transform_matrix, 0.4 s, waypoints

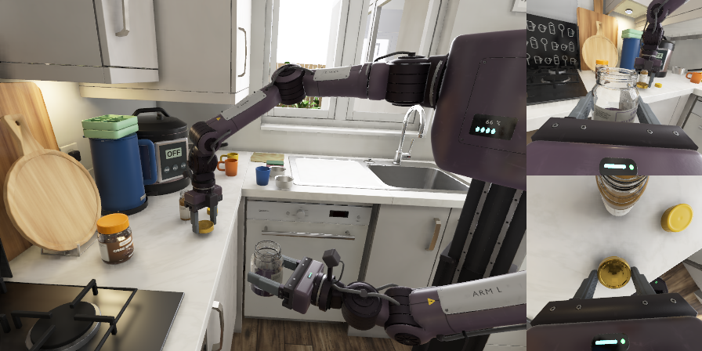R 402 -625 29, 0 0 -100, -99 -15 0, 60. L 450 -310 83, 32 -95 0, -95 -32 0, 71. Camera 801 42 477, -65 -68 -34, -73 68 4
right matrix: 0.147 -0.989 0.004 0.402 -0.989 -0.147 -0.004 -0.625 0.005 -0.004 -1.000 0.029; gripper: 0.060
left matrix: 0.000 -0.947 0.321 0.450 0.002 -0.321 -0.947 -0.310 1.000 0.001 0.002 0.083; gripper: 0.071

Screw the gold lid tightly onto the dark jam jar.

right matrix: 0.651 -0.759 0.002 0.409 -0.759 -0.651 0.000 -0.579 0.002 -0.002 -1.000 0.090; gripper: 0.050
left matrix: -0.002 -0.948 0.319 0.449 -0.001 -0.319 -0.948 -0.309 1.000 -0.002 0.000 0.084; gripper: 0.061
